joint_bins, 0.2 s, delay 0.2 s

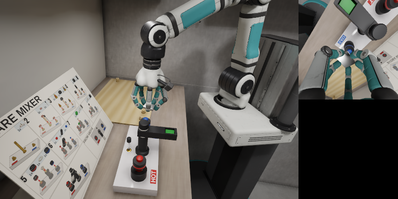R joints -14 1 117 0 62 42, 471 101 167, 1 0 -100, 88 -47 1, 41, tips 0 -30 146, 20 -6 146, 16 23 146, -16 22 146, -27 -9 146. Torso joints 583. Base. Camera 577 654 501, -17 -86 -48, -99 15 7

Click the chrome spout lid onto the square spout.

106 127 128 128 128 132 42 128 129 127 129 127 128 129 129 128 128 128 128 129 127 128 128 128 128 128
